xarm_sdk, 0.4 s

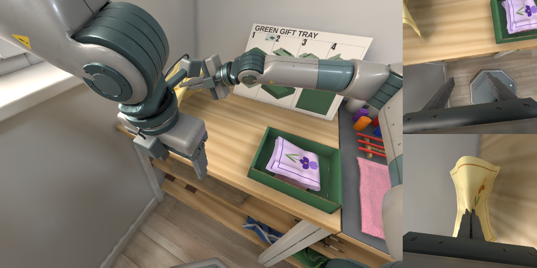R 707 -51 124, 56 69 -46, -32 -33 -89, 2. L 359 -12 132, 18 -15 -97, -63 -78 0, 90. Base. Head -10 45. Camera 135 -15 446, 69 -12 -71, -17 -98 0
right.set_servo_cartesian([707.0, -51.3, 123.8, -117.3, 2.1, -40.3])
right.set_gripper_position(14)
left.set_servo_cartesian([359.4, -12.0, 131.6, 179.7, -13.8, -38.8])
left.set_gripper_position(595)
base.move(0.0, 0.0, 0.0)
head.move(-10.0, 44.9)

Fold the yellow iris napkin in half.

right.set_servo_cartesian([695.0, -65.2, 107.8, -113.6, 2.0, -39.8])
right.set_gripper_position(0)
left.set_servo_cartesian([359.5, -11.9, 131.6, 179.7, -13.8, -38.8])
base.move(-0.1, 0.0, 0.0)
